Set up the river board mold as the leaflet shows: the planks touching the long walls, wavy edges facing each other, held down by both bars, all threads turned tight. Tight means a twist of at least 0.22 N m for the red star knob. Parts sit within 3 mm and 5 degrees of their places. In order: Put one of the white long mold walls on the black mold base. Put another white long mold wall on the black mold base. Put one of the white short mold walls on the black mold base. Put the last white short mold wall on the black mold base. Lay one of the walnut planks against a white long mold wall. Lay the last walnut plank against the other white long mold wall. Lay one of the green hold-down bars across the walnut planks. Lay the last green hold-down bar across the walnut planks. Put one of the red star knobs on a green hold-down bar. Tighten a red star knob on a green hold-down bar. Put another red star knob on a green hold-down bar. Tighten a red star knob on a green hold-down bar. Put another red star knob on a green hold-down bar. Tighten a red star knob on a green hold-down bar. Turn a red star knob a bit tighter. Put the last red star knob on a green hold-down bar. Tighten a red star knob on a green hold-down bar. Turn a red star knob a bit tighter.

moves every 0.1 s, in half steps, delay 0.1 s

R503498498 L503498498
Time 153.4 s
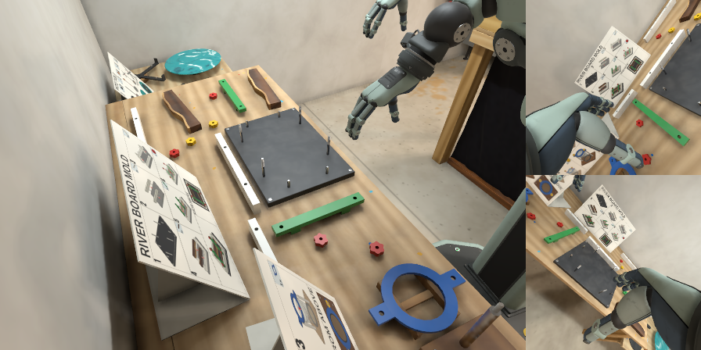C544 R577590477500600500404500472080t513490603i518589604m503590605r489590602e627521435 L547600388500600500596500528081t513510603i518411604m503411605r489410602e627540358

R502500499
R500502500502498499500
R494510501504496495500
R486518504507496491500e485504506
R480526505508494490500e483504510
R473532505510490489500e475508513
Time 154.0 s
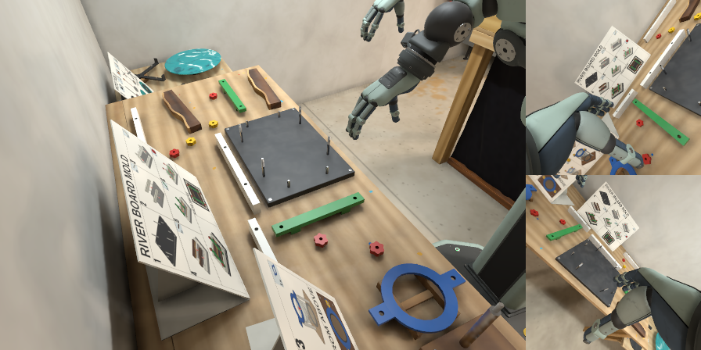C544 R575593478505600503405506470080t513490603i518589604m503590605r489590602e624522436 L547600388500600500596500528081t513510603i518411604m503411605r489410602e627540358

R465538504512486486500e467512515
R457544502514484485500e464514517
R451550499515484486500e460516519
R443556494514482489500e458518520
R436560486516480491500e455522522
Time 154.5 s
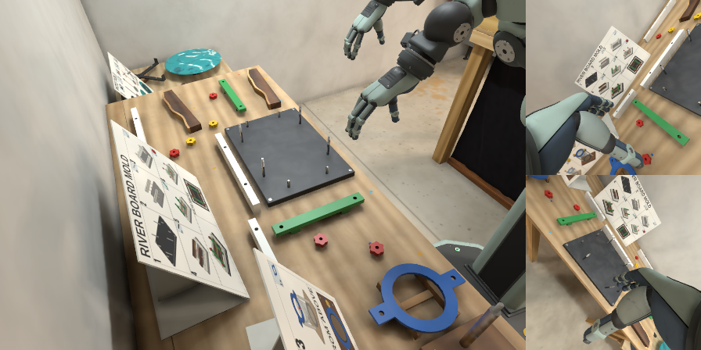C544 R563605479517597517412522459080t513490603i518589604m503590605r489590602e615525441 L547600388500600500596500528081t513510603i518411604m503411605r489410602e627540358

R430562476514478492500e452526521
R424564466513476495500e451530524
R421564456511476498500e452534526
R419560446508480502500e454536525
R417554435504482507500e454538525
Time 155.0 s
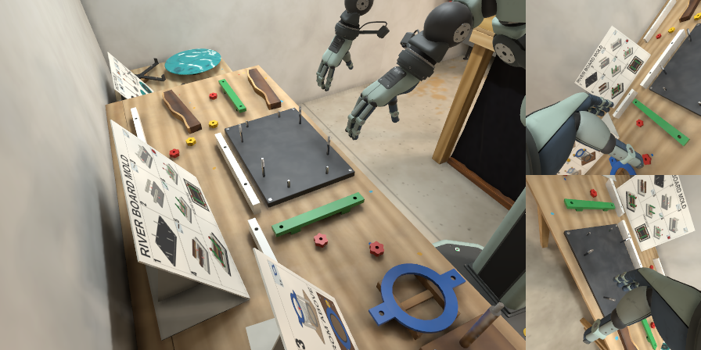C544 R542622472518593531424533445080t513490603i518589604m503590605r489590602e602533447 L547600388500600500596500528081t513510603i518411604m503411605r489410602e627540358

R418544428502484511500e457540525
R419536422498488513500e458542527
R424526422495492512500e461544528
R430514425492498514500e465544528
R433504430490502515500e469544525
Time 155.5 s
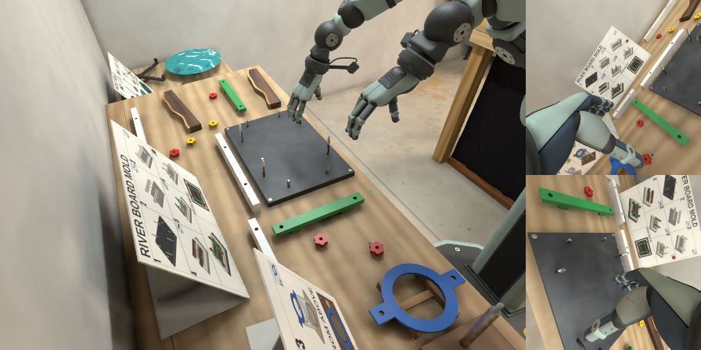C544 R519633452506594532428527436080t513490603i518589604m503590605r489590602e592544454 L547600388500600500596500528081t513510603i518411604m503411605r489410602e627540358

R438494439488506514500e471544526
R446486453487512513500e474542527
R452480466486516511500e478540525
R458476476484518509500e481538523
R465474488482518506500e484536521
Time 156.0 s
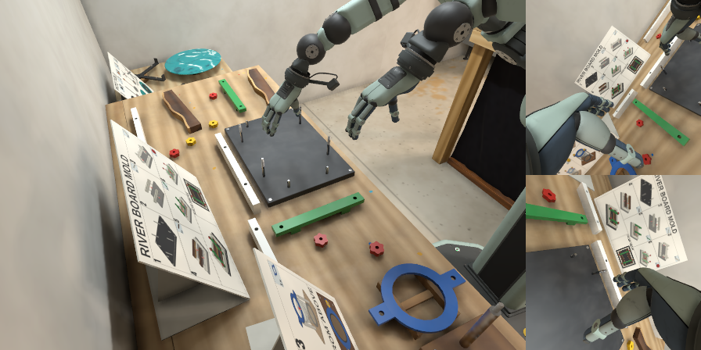C544 R503631439498598520420511441080t513490603i518589604m503590605r489590602e587554461 L547600388500600500596500528081t513510603i518411604m503411605r489410602e627539358

R471474498484518505500e486534520
R476476507486520504500e488532519
R482480513487520501500e490528515
R489484516487518498500e493524511
R492486514490514499500e493522509
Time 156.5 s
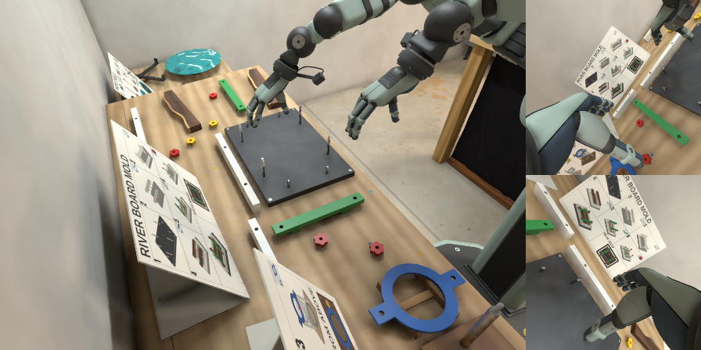C544 R496625439499600507411502455080t513490603i518589604m503590605r489590602e584560466 L547600388500600500596500528081t513510603i518411604m503411605r489410602e627539358

R495490512490512499500e495518508
R499490510493510500500e496514505
R501494506497506499500
R502496503
R504498500500500500500
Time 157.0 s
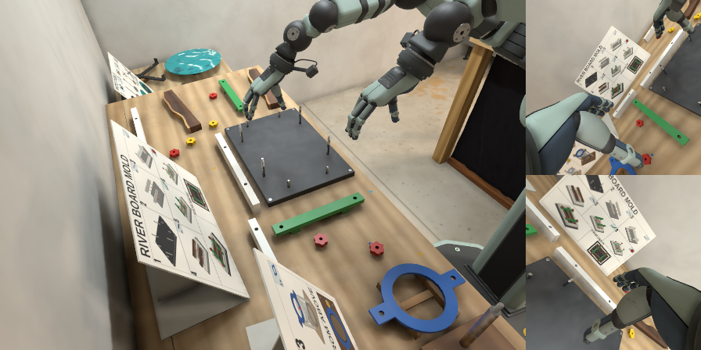C544 R494624442500600500407500463080t513490603i518589604m503590605r489590602e584563468 L547600388500600500596500528081t513510603i518411604m503411605r489410602e627540358

hold
hold
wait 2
R503496498
R507494496
hold
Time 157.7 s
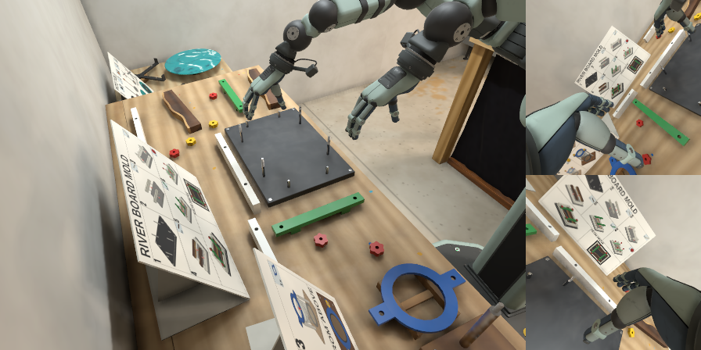C544 R494623442500600500407500463080t513490603i518589604m503590605r489590602e584562469 L547600388500600500596500528081t513510603i518411604m503411605r489410602e627540358

hold
hold
L513502478
L522504455
L532504432
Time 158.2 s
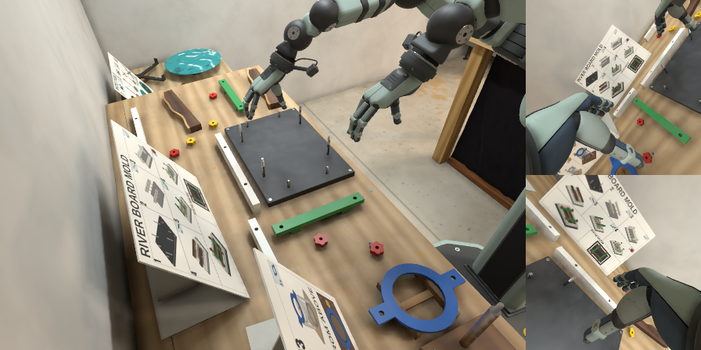C544 R494623442500600500407500463080t513490603i518589604m503590605r489590602e584562469 L549601384500600500596500528081t513510603i518411604m503411605r489410602e628538352

L537504418
L543506407
L544508405
L544508402
L545508399
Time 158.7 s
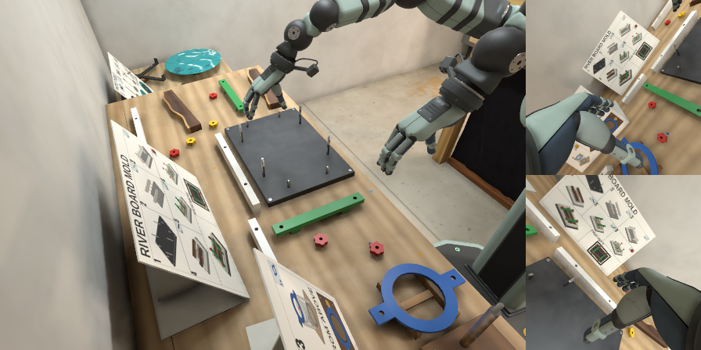C544 R495623442500600500407500463080t513490603i518589604m503590605r489590602e584562469 L559603360500600500596500528081t513510603i518411604m503411605r489410602e636533329

L545508399e540506411
L546508401e542512415
L546508401500498500500
L544508402
L541506408
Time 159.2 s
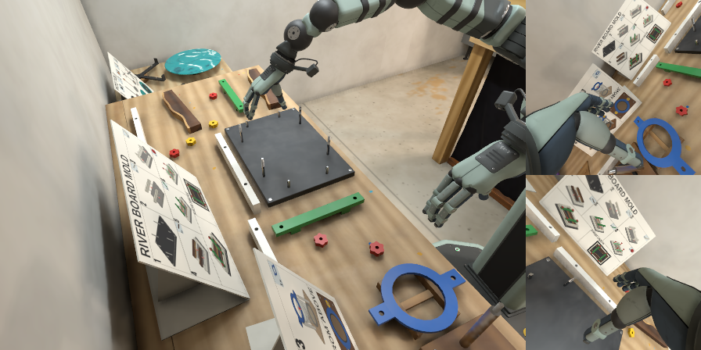C544 R495623442500600500407500463080t513490603i518589604m503590605r489590602e584562469 L571605333500600500596500529081t513510603i518411604m503411605r489410602e650536307

L537506420
L529504439
L520502456
L512502477
hold
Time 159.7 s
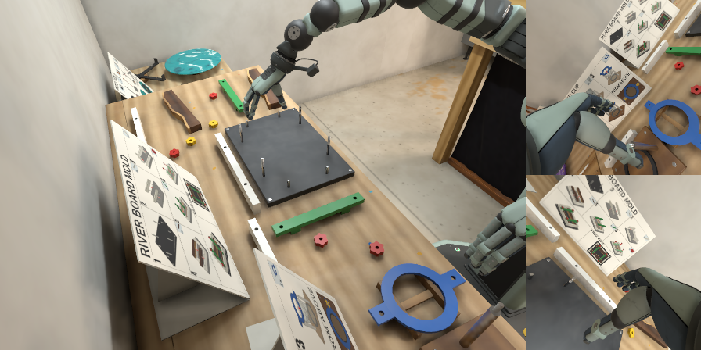C544 R495623442500600500407500463080t513490603i518589604m503590605r489590602e584562469 L577607318500600500596500529081t513510603i518411604m503411605r489410602e660540297

L503498501
hold
hold
hold
L504498500
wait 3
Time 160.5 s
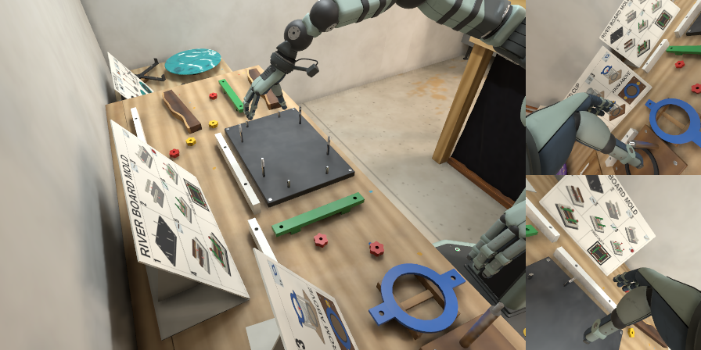C544 R495623442500600500407500463080t513490603i518589604m503590605r489590602e584562469 L577606318500600500596500529081t513510603i518411604m503411605r489410602e661540297

B503497502
B513489509
B525479519
B534472525
R490512506499500498500 B538470527
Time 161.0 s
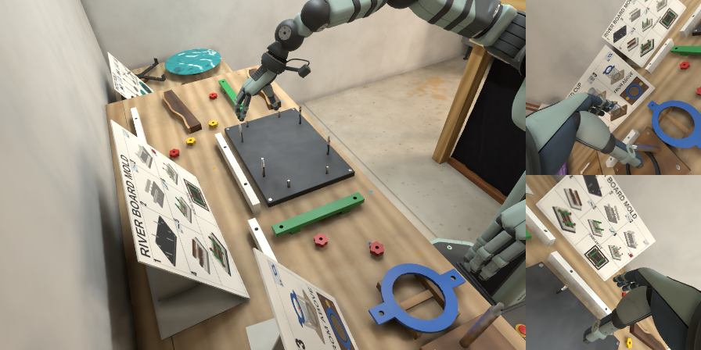C544 R483622437500600501409500459080t513490603i518589604m503590605r489590602e570563468 L572606318500600500594500534081t513510603i518411604m503411605r489410602e654540301

B534473524
B524481517
R517484497 B510492507
hold
hold
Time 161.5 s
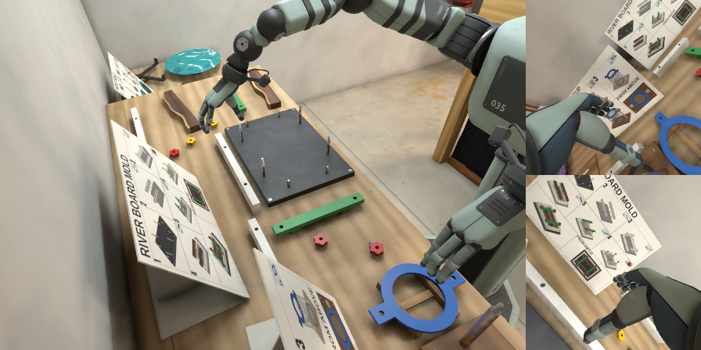C544 R468623432500600500411500454080t513490603i518589604m503590605r489590602e555561469 L562606318500600500592500538081t513510603i518411604m503411605r489410602e649540304

hold
hold
hold
hold
hold
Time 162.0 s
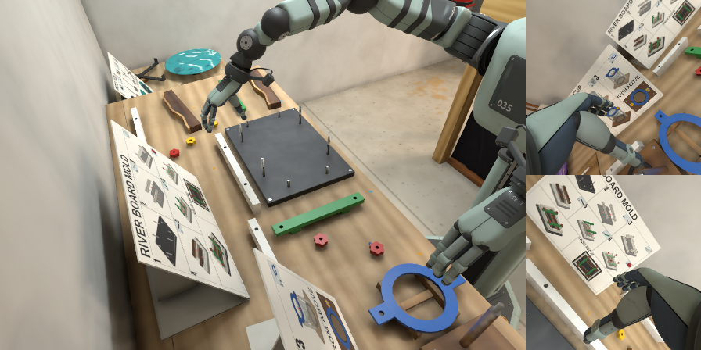C544 R467624432500600500411501454080t513490603i518589604m503590605r489590602e555562468 L562607318500600500592500538081t513510603i518411604m503411605r489410602e647540304

hold
hold
R502518499t500502501i500498501m500498500r500498500
R501540497t500505501i500495501m500495500r500495500
R502560499t500508501i500492501m500492500r500492500
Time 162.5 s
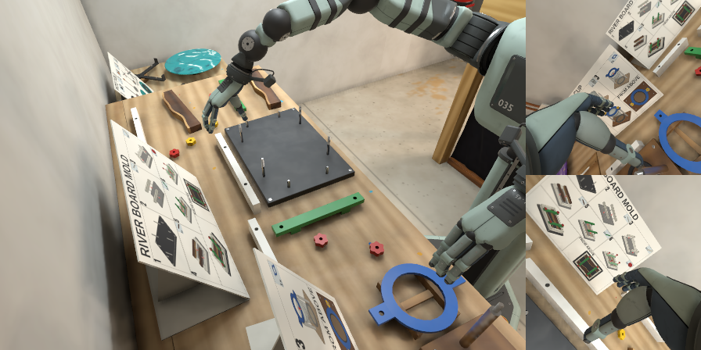C544 R468627432500600500411500454080t513492604i518587605m503588605r490588602e554564468 L563606317500600500592500538081t513510603i518411604m503411605r489410602e648540304

R504570500500498500500t500510500i500491500m500490500r500490500
R506578499t500510500i500490500m500489500r500489500
R506578499t500511500i500490500m500489500r500489500
R503564498t500511500i500489500m500489500r500489500
R502546499t500502500i500499500m500499500r500495500
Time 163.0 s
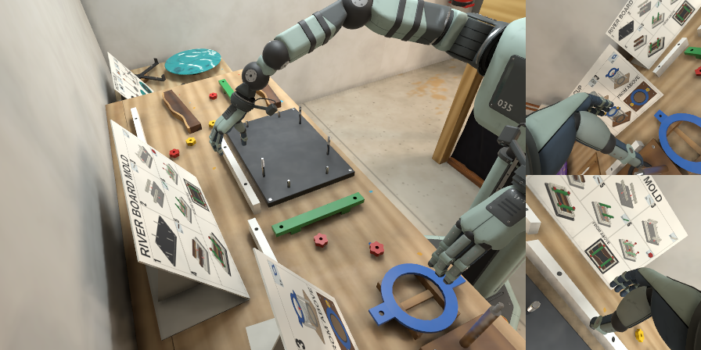C544 R469647431501600500412501453051t513507604i518571605m503571605r490571602e551573468 L563606318500600500592500538081t513510603i518411604m503411605r489410602e648540304

R503526498t500509500i500496500m500498500r500495500
R504514500t500501500i500498500m500498500r500499500
R504506500t500504500i500495500m500495500r500496500
Rt500502500i500496500m500495500
R503500501t500510499i500495500m500498500r500498500
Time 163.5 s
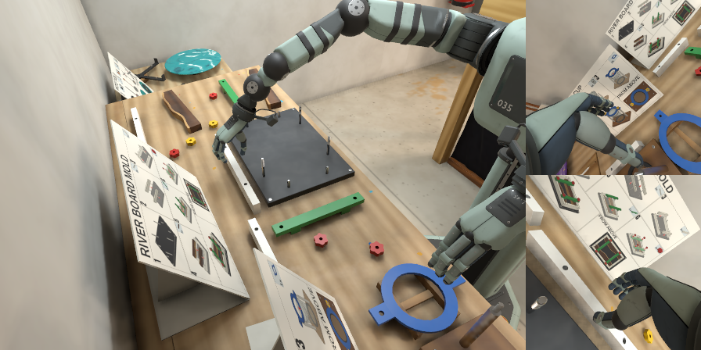C544 R469651431500600500412500453041t513513605i518566606m503567605r490566602e551576468 L563606318500600500592500538081t513510603i518411604m503411605r489410602e648540304

Rt499500500i500499500m500499500
Rt500499500m500499500
hold
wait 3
R501498502
hold
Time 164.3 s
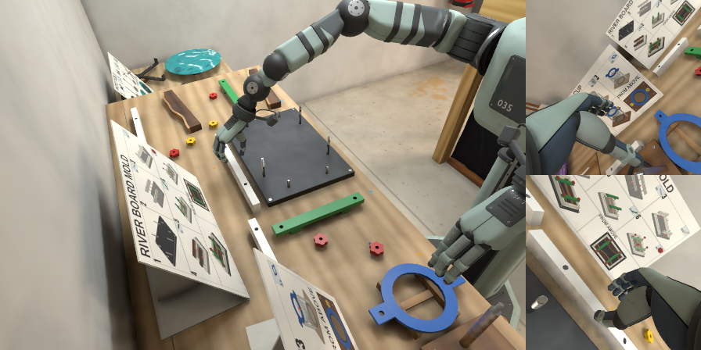C544 R469651431500600500412500453038t513514604i518565606m503565605r490565602e551576468 L563606318500600500592500538081t513510603i518411604m503411605r489410602e648540304

hold
hold
R503514501499498503500
R502532499
R503544501
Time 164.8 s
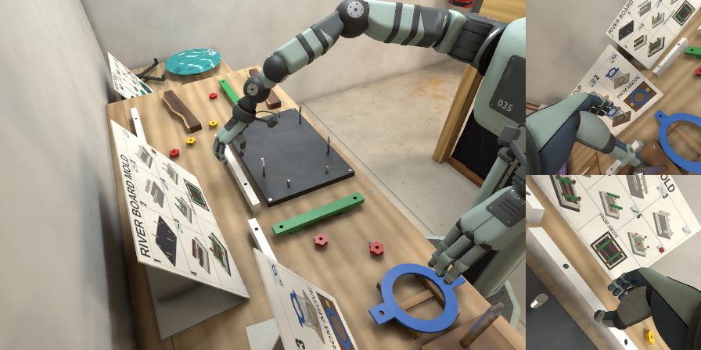C544 R468655431499600500412500453038t513514604i518565606m503565605r490565602e550578468 L563606318500600500592500538081t513510603i518411604m503411605r489410602e648540304

R502544499t500502500i500498500m500498500r500498500
R503536501m500499500r500497500
R504524500t501510498i500494499m500497499
R504510500t500502500i500498500m500498500
Rt500506499i500496499m500497499
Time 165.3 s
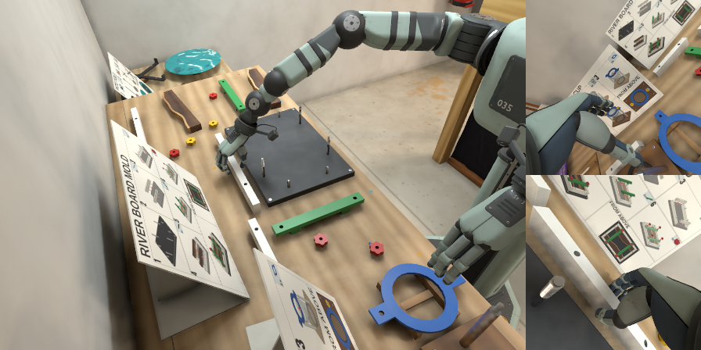C544 R468664431499600500412499453029t513520604i518560605m504562605r490562602e549584466 L563606318500600500592500538081t513510603i518411604m503411605r489410602e648540304

Rt499497501i500501500m500499500
Rt500499500i500499500m500499500r500498500
Rt500502501i500497501m500496501r500495500
Rr500495500
Rt500504500i500495500m500495500r500495500
Rt500505500i500494500m500495500r500495500
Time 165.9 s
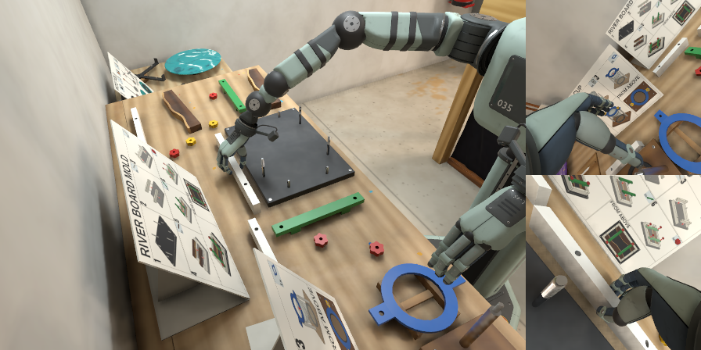C544 R468664431499600500412499453022t513522605i518556606m504557605r490557602e549584466 L563606318500600500592500538081t513510603i518411604m503411605r489410602e648540304

Ri500494500m500495500r500495500
Rt500499500i500494500m500495500r500495500
Ri500499500m500495500r500495500
Rm500494500r500494500
Rt500502499i500498499m500499499r500494500
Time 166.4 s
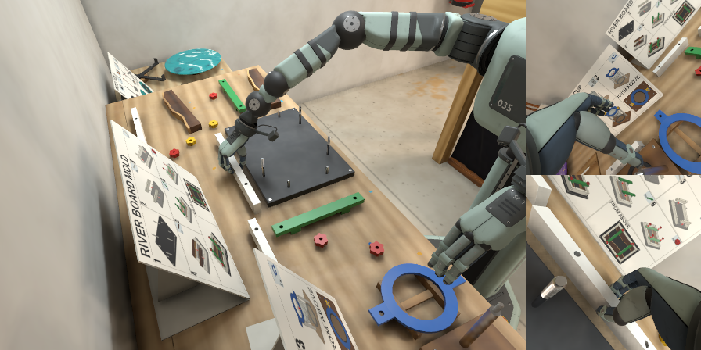C544 R468663431499600500412499453018t513521605i518553606m504551606r490550603e549584466 L563606317500600500592500538081t513510603i518411604m503411605r489410602e648540304

Rt501513497i500491497m500498498
Rt502524492i499486495m500496497r500497499
Rt503530489i499484494m500494497r501495498
Rr501494497
hold
Rt502527489
Ri499484493r500495498
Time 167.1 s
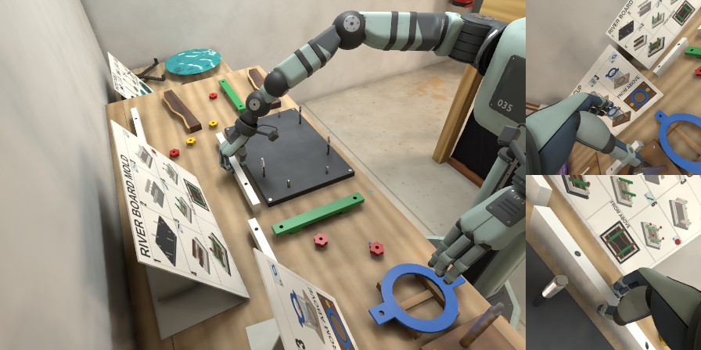C544 R468664431499600500412499452014t513523604i517550605m503550605r490548603e549584466 L563606318500600500592500538081t513510603i518411604m503411605r489410602e648540304

R503496501500500500500
R503480501
R500462500
R502438499
R505420501
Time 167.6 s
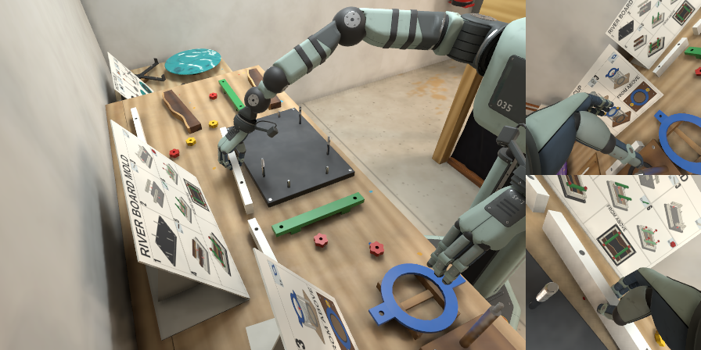C544 R468657431500600500412500452014t514524604i515551605m503550605r489547602e550579467 L562606318500600500592500538081t513510603i518411604m503411605r489410602e648540304

R518408508t500526490i502482493e514450524
R532408516
R551420528
R569438538
R582462545t500527489i496484494r501494497
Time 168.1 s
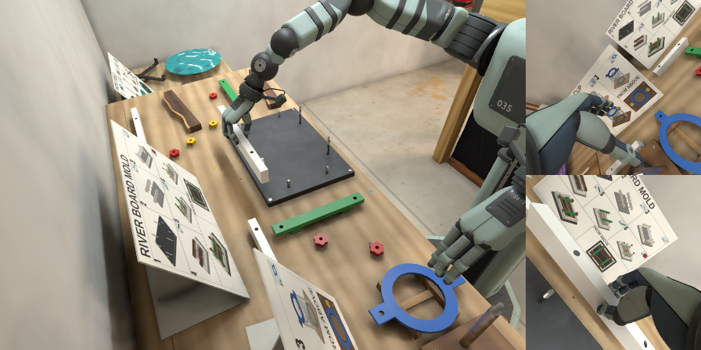C544 R478636437499600500412499452014t514523605i521550605m503550605r489548603e558564481 L563606318500600500592500538081t513510603i518411604m503411605r489410602e648540304

R590478549
R591490551
R592496550
R591498548501500497500i500482492m501495498r501496498e559524581
R592498550501502497500e561544580
